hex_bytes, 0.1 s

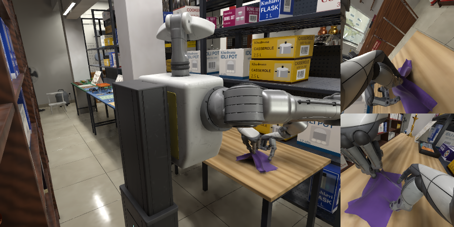R 460 559 1037, -32 93 -19, -50 0 86, 40, tips 12 12 134, 16 90 136, 7 47 80, -11 44 72. L 394 516 1002, 27 95 16, -58 3 82, 0, tips 17 -39 135, 18 -56 136, 7 -48 68, -11 -46 60. Base. Camera 597, -2 28 96, 100 6 0

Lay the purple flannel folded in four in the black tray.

7FF7FB8048008008009CE800800800800800800800800800800800800800800800800800800FFF800800800800800800800800800800800800800800800
